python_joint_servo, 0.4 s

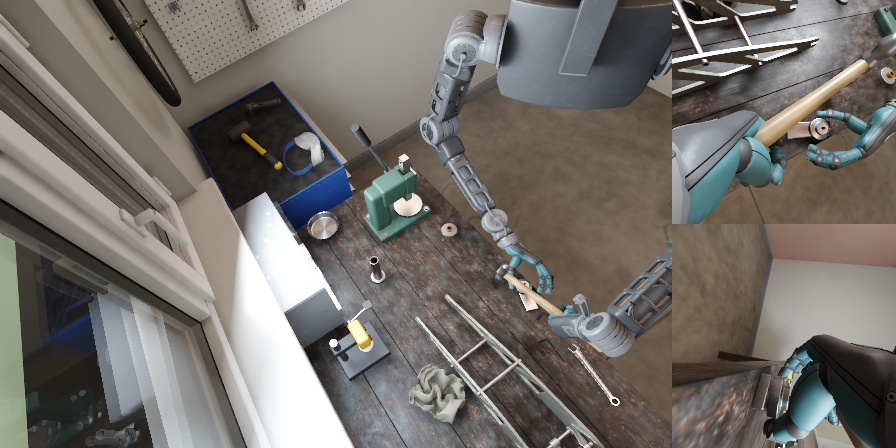R joints -4 16 -48 84 -70 2 11, 407 47 27, 86 14 -49, -12 99 8, 72, tips 16 9 124, 21 85 126, 4 106 126, -13 107 121. L joints 52 20 -70 52 83 -87 -4, 467 142 108, -81 12 -57, -41 57 71, 0, tips 7 -66 107, 13 -30 93, 5 -51 68, -10 -37 60. Torso joints 663. Base. Camera 968 -103 1243, -43 -35 -83, -36 91 -20
right.servo_j([-0.066, 0.280, -0.845, 1.468, -1.229, 0.033, 0.185])
right.gripper.move(0.072)
right.move_thumb(0.016, 0.009, 0.124)
right.move_index(0.021, 0.085, 0.126)
right.move_middle(0.004, 0.106, 0.126)
right.move_ring(-0.013, 0.107, 0.121)
left.servo_j([0.902, 0.358, -1.228, 0.914, 1.451, -1.512, -0.068])
left.gripper.move(0.000)
left.move_thumb(0.007, -0.066, 0.107)
left.move_index(0.013, -0.030, 0.093)
left.move_middle(0.005, -0.051, 0.068)
left.move_ring(-0.010, -0.037, 0.060)
torso.move(0.663)
base.move(0.000, 0.000, 0.000)

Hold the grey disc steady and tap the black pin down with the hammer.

right.servo_j([0.016, 0.408, -1.012, 1.577, -1.137, -0.110, 0.239])
left.servo_j([0.896, 0.363, -1.213, 0.911, 1.470, -1.507, -0.096])
left.move_thumb(0.016, -0.081, 0.094)
left.move_index(0.008, -0.027, 0.083)
left.move_middle(0.005, -0.051, 0.063)
left.move_ring(-0.011, -0.038, 0.054)
